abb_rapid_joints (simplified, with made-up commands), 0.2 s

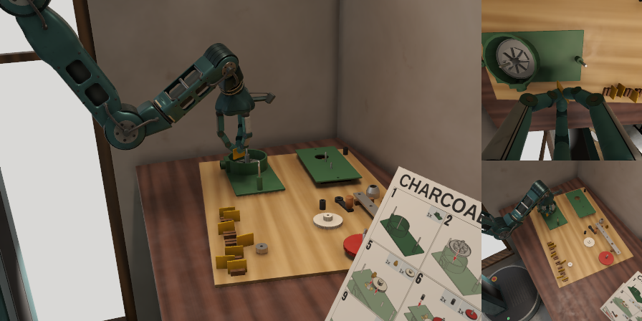R joints -3 21 104 30 -98 139, 508 72 126, 0 -1 -100, -57 -82 1, 0, tips 0 -7 152, 9 5 153, -6 3 152. Torso joints 757. Base. Camera 241 -1107 562, 21 91 -37, 97 -25 -5
MoveAbsJ [-2.5,20.9,104.5,30.5,-97.6,138.9], v10, fine, tool0;
g_MoveTo 0.0;
Set_thumb [0.0,-6.9,151.6];
Set_index [9.0,5.2,152.7];
Set_middle [-5.9,3.4,151.9];
Set_torso [756.6];
Set_base [0.0,0.0,0.0];

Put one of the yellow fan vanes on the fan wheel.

MoveAbsJ [-8.3,27.4,95.5,31.4,-95.8,137.0], v300, fine, tool0;
g_MoveTo 8.3;
Set_thumb [0.0,7.3,143.3];
Set_index [-13.2,-7.3,137.9];
Set_middle [13.0,-7.9,138.2];
Set_base [-0.1,0.0,0.0];
